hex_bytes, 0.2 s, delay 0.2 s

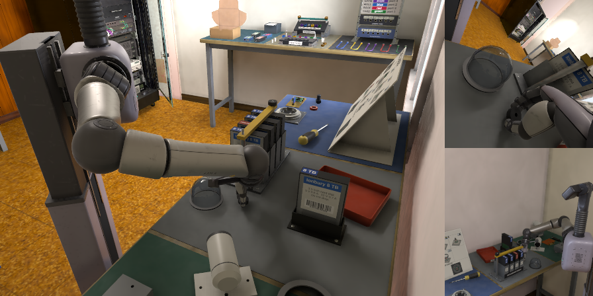R 33 533 660, 0 100 1, -3 -1 100, 20, tips 13 21 104, 20 52 105, 5 54 105, -8 36 47. Base. Camera 554, -2 50 87, 100 3 0

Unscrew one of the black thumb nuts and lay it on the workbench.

7FE7FB803800800800B6C7FA7B980880583D807800842808800800800800800800
